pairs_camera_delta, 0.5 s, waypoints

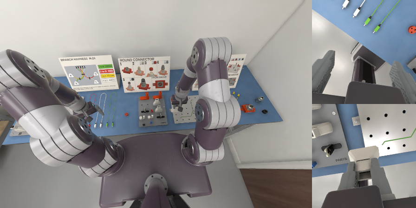R 144 17 793, -1 48 88, 100 -7 5, 25. L -377 81 687, 0 49 87, 85 -46 26, 94. Base. Camera 866, 0 -49 -87

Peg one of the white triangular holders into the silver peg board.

R: position x=+54 y=+63 z=+41 rotation rx=-0.3 ry=+0.5 rz=-0.2 grip=-24 | L: position x=+0 y=-1 z=+0 | base forward=+0 left=+0 turn_left=+0.0
